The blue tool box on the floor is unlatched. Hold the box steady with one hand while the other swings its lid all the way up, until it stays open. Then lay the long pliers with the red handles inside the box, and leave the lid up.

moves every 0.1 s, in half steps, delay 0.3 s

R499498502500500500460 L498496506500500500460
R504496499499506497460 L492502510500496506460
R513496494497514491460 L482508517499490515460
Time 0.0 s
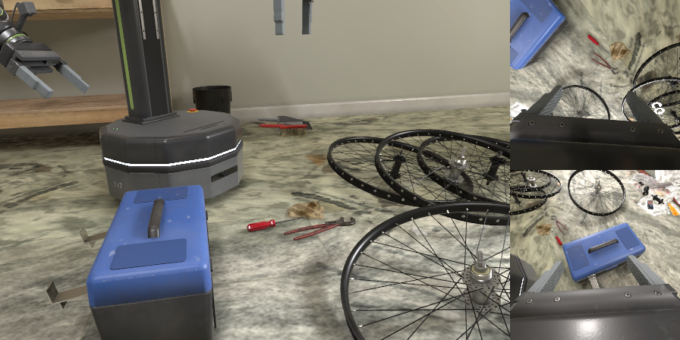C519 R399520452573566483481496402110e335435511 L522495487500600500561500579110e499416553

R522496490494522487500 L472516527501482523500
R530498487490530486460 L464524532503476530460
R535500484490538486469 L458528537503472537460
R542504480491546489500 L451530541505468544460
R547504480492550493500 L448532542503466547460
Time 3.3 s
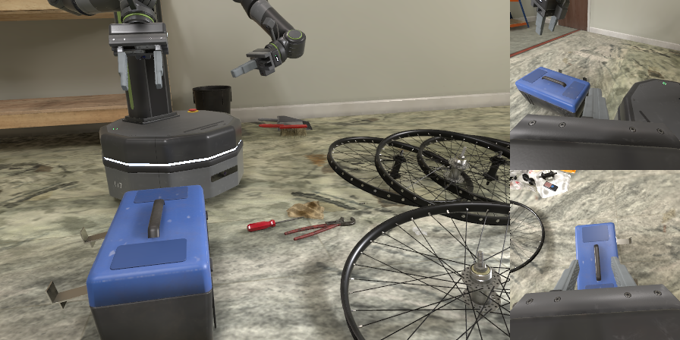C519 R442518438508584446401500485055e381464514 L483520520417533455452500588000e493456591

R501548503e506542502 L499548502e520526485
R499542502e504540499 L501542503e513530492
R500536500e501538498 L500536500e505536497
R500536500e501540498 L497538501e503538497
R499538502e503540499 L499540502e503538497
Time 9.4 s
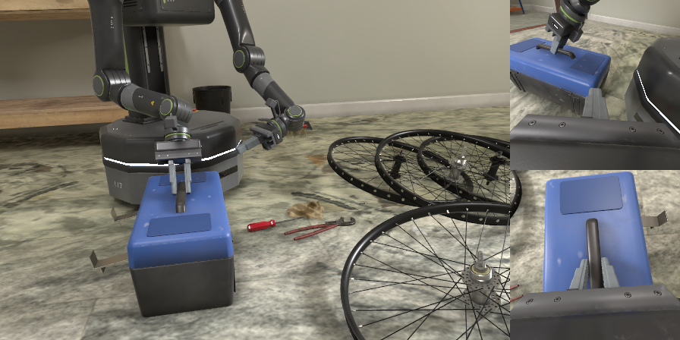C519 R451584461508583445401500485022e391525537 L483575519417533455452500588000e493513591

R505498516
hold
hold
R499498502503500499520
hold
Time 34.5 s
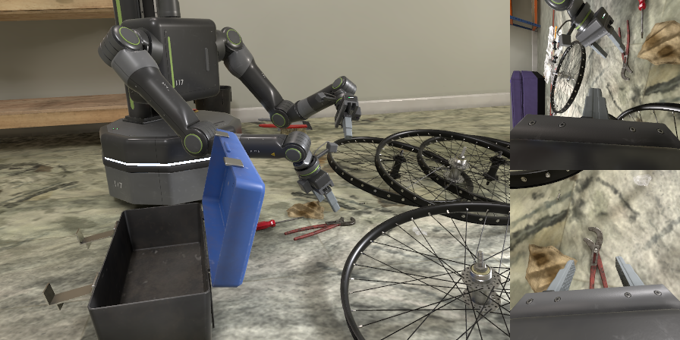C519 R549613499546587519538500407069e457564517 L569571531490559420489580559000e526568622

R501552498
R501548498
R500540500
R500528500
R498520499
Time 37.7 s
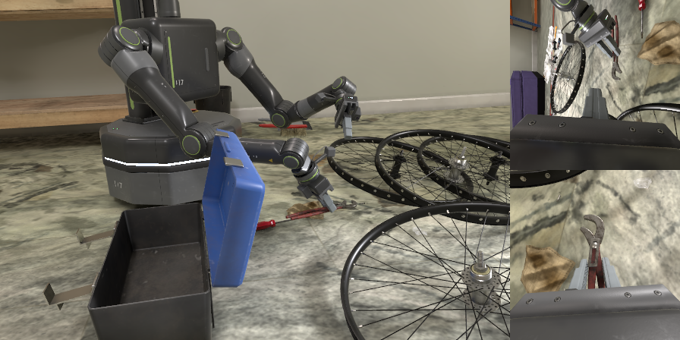C519 R550615499550584521539500408024e456565516 L569571531490559420488580559000e526568622

R501424517496488505500
R501408523493484508500
R495388528491482508500
R487374527492482506500
R475366523492484497500
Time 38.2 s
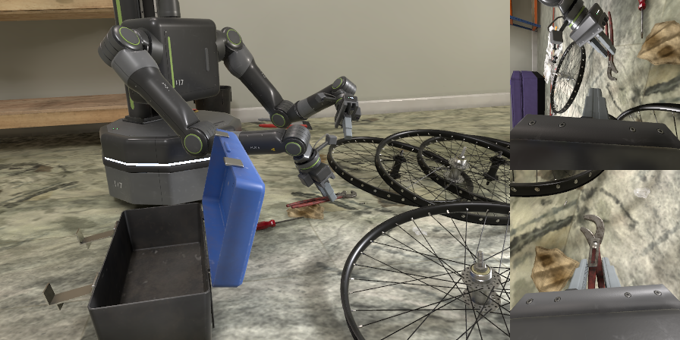C519 R550605501547586522543499410024e457563517 L569571531490559420488580559000e526568622

R467364517493486489500
R455368508495490477500
R442372504497492465500
R422384500495488456500
R408396499494482454500
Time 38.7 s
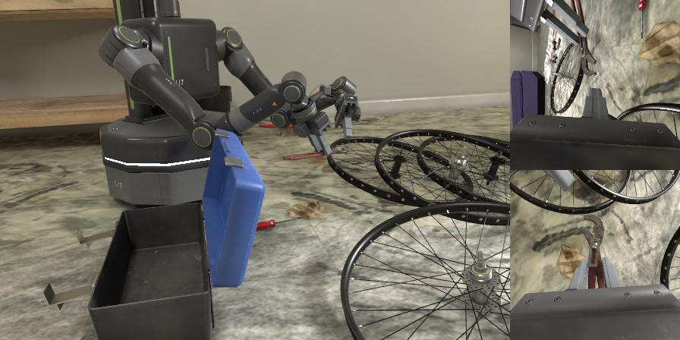C519 R545572507544587521556492418024e462559519 L569571531490559420488580559000e526568622

R392414500489472458500
R381434503480462464500
R372460500476448477500
R368484492471438492500
R367500475467436504500
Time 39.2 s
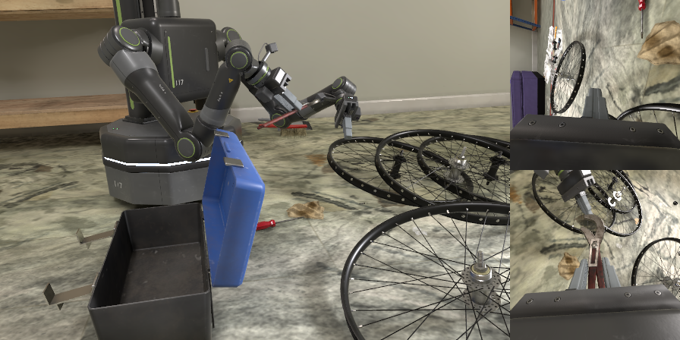C519 R523542507570567525559464428024e451567511 L569571531490559420488580559000e526568622

R368508459467436512500
R370512440466438514500
R375514427465440511500
R384518424461440508500
R397524428459440503500
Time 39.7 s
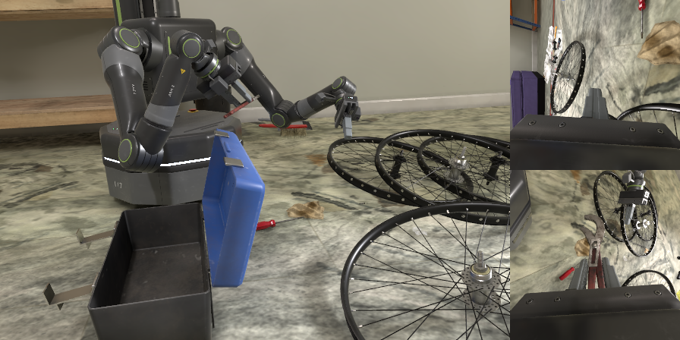C519 R487538502555572542583448481024e420560476 L569571531490559420489580559000e526568622

R411530433458440501500
R422536436458440499500
R433538440460438499500
R441538443462438500500
R447538444464438501500
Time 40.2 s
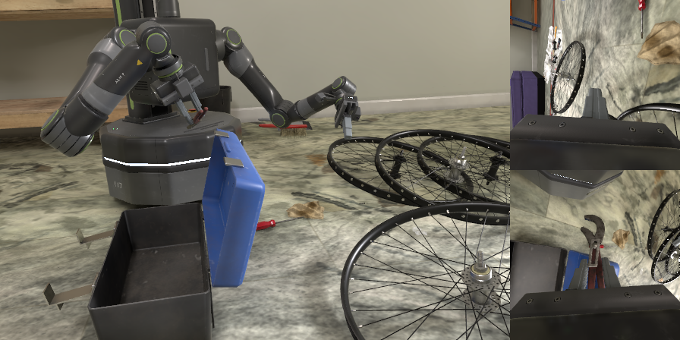C519 R458544483528590534577458547024e387542460 L569571531490559420489580559000e526568622

R450538448465438503500
R456538448466436506500
R463536448468436506500
R470536446468436506500
R476536446470434507500
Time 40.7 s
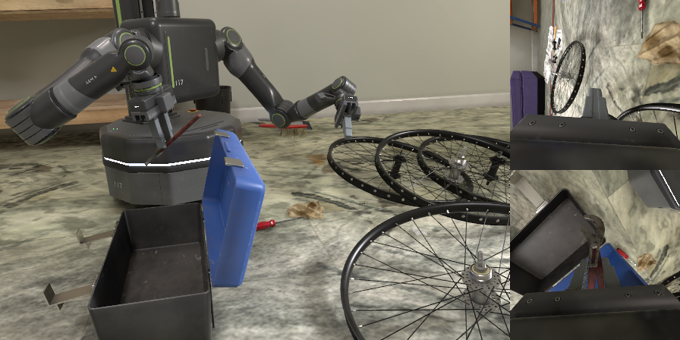C519 R442556467513598512534484593024e370535462 L569571531490559420489580560000e526568622

R485540444472434508500
R490542442470434509500
R497544440469436511500
R504548438470436513500
R510554438470436515500
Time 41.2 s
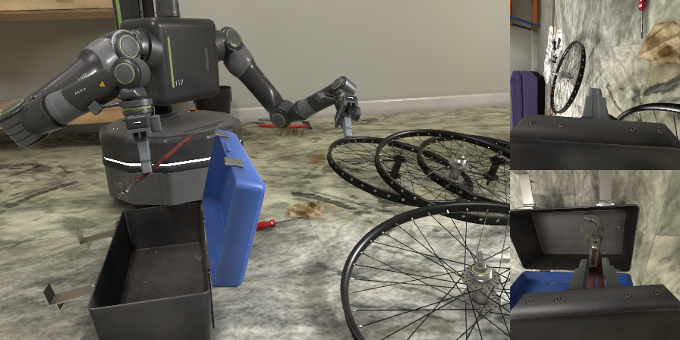C519 R434568452506599489472512595024e363538467 L569571531490559420489580560000e526568622

R514560439469436517500
R518568445472438522500
R523578451470440526500
R526590460472442529500
R527600471477446532500
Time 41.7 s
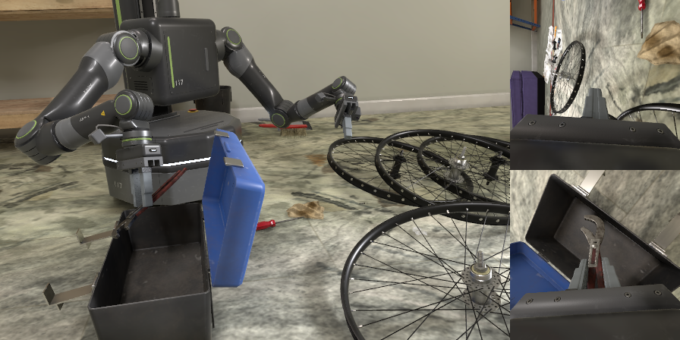C519 R435583435506594465420526555024e365553476 L569571531490559420489579560000e526568621

R521604486482456530500
R516600497487468521500
R509588503494482513500
R506570506496492505500
R504550506
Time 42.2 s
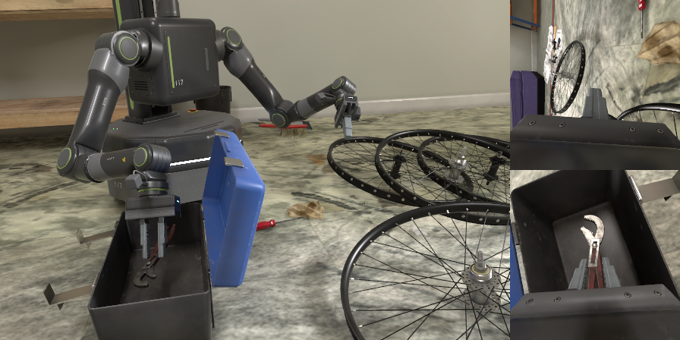C519 R440609425504585448400506502024e378573493 L569571531490559420489579560000e526568621

R503534503
R501514503
hold
R502496501
hold
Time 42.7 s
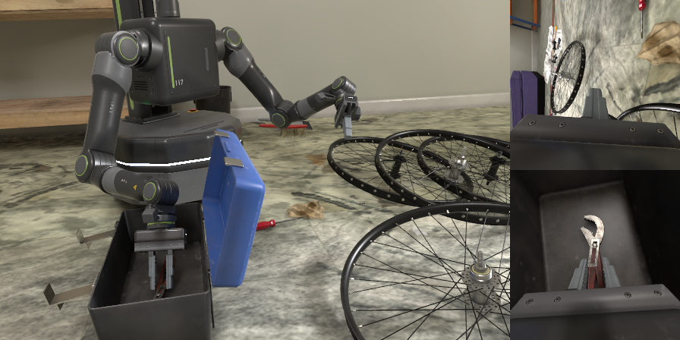C519 R441628425503584445400499493024e383579501 L569571531490559420489580560000e526568621

R502498501500500500520
hold
hold
hold
hold
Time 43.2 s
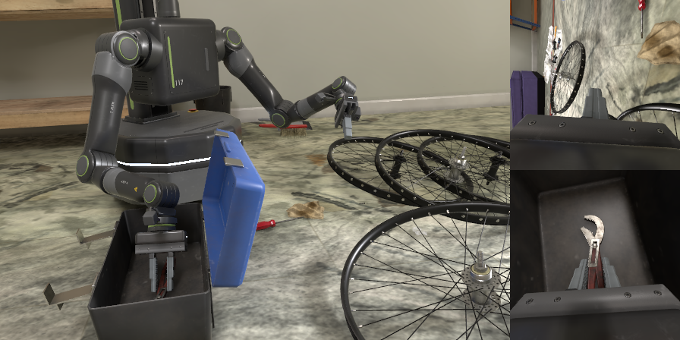C519 R442629426503584445400500493024e383579502 L569571531490559420489580560000e526568622

hold
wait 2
R498478499
R496454499
R495434496
R490420499
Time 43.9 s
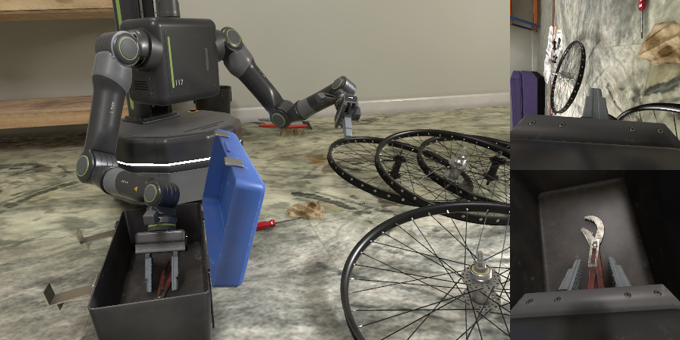C519 R442628426503584445400500493044e384579502 L569571531490559420489580560000e526568621

R477408505
R461402515498500499500
R448406531498496499500
R441414546498494499500
R455416554500494500500
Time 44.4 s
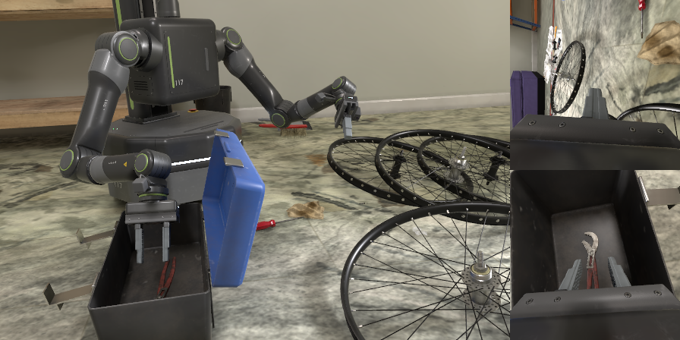C519 R438607426504583445400500493044e376574495 L569571531490559420489580559000e526568621

R472416560501496498500
R486422556501496498500
R491432547501496498500
R494444536499498497500
R494458525
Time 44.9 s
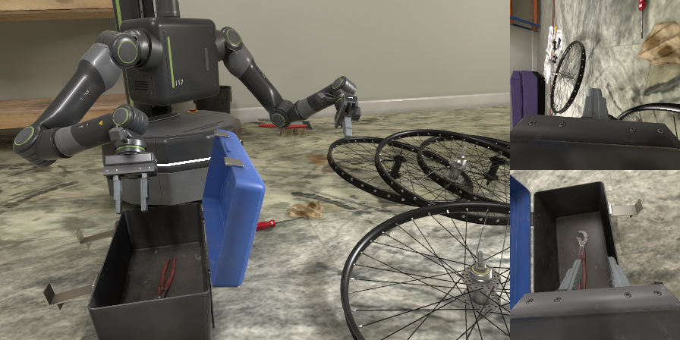C519 R426583440507582444401501489044e355557487 L569571531490559420489580559000e526568622

R496478513500500500500
hold
hold
hold
hold
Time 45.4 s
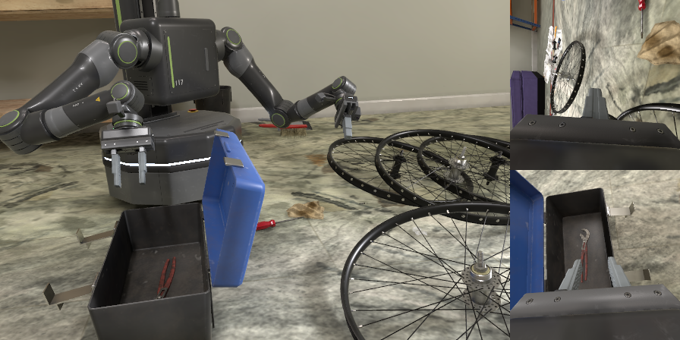C519 R425572447509582444401502487044e350546481 L569571531490559420489580560000e526568621

hold
hold
hold
hold
hold
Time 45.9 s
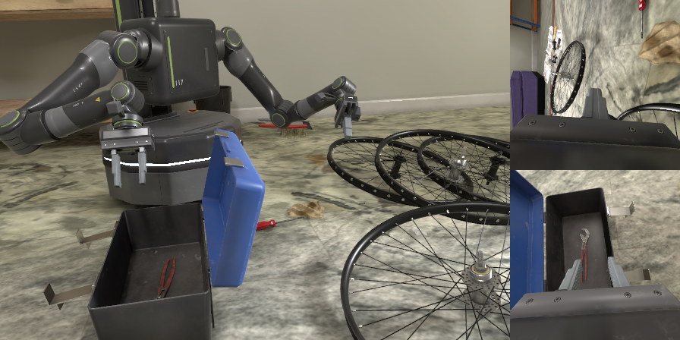C519 R425572447509582444401502487044e350546481 L569571531490559420489580560000e526568621

hold
hold
hold
hold
hold
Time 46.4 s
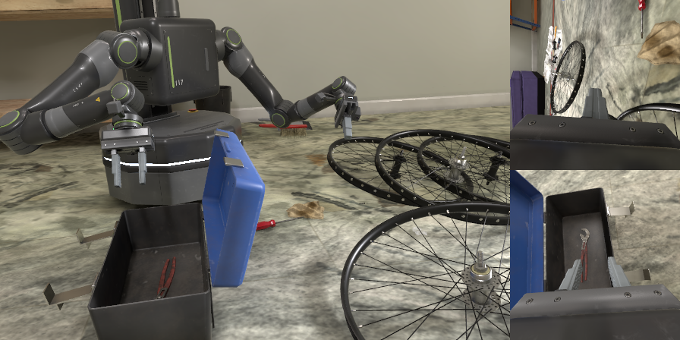C519 R425572447509582444401502487044e350546481 L569571531490559420489580560000e526568621

done
